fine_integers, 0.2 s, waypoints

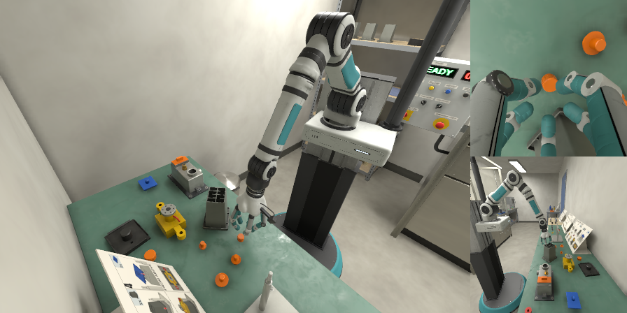R 578 -102 922, 18 -4 -98, 31 -94 10, 37, tips 0 -27 146, 26 -8 147, 15 22 147, -15 21 146, -25 -8 147. Base. Camera 1005 148 1559, -67 -48 -57, -61 79 4
57789,-10222,92194,30167,4976,2657,3708,0,-2680,14624,2561,-836,14686,1544,2174,14659,-1545,2110,14610,-2547,-837,14676,0,0,0

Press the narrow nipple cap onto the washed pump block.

57832,-10242,91528,30159,4981,2718,3714,0,-2663,14618,2552,-830,14689,1553,2175,14633,-1617,2202,14584,-2541,-858,14680,-9,12,1
